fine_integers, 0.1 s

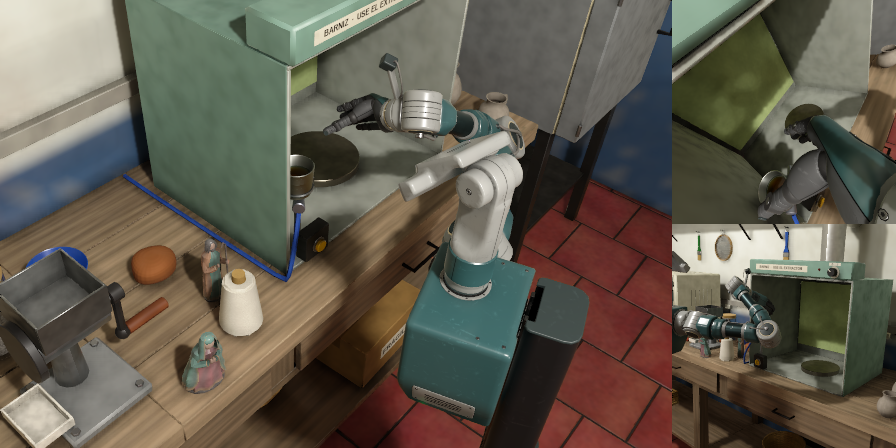R 404 -333 360, 84 22 -50, 12 -97 -22, 96, tips 15 -12 123, 21 106 124, 4 106 125, -13 107 122, -28 104 102. Camera -26 810 1183, 25 -70 -67, -92 -38 5
40382,-33253,36021,-25228,13,-14014,9600,1494,-1203,12306,2111,10564,12424,394,10632,12533,-1255,10668,12163,-2813,10436,10223

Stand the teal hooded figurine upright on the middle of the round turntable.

39978,-30752,35879,-25119,-1189,-12747,9600,1492,-1200,12307,2113,10562,12425,393,10631,12533,-1256,10666,12164,-2814,10435,10224
